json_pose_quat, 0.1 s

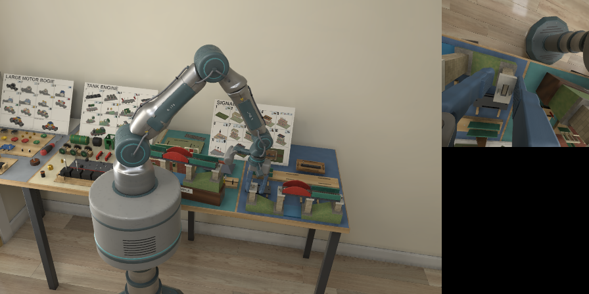R 45 -472 112, 5 10 -99, 37 92 11, 40. Base. Camera -1202 -16 1102, 83 -21 -52, -22 -97 5
{"arm": {"position": [0.045, -0.472, 0.112], "rotation": [0.015, 0.190, 0.980, 0.053], "gripper": 0.040}, "base": [0.000, 0.000, 0.000]}

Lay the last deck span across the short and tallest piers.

{"arm": {"position": [0.045, -0.471, 0.114]}}
